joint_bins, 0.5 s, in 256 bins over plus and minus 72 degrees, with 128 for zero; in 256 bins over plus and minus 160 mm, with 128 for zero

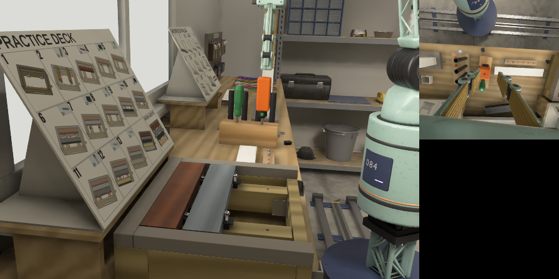R joints 14 7 125 2 47 19, 524 -117 278, 2 2 -100, 56 83 3, 54. Torso joints 17. Base. Camera 1155 1000 388, -35 -89 -28, -93 36 3

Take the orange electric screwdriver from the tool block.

130 129 130 128 125 126 79 128 128 128 128
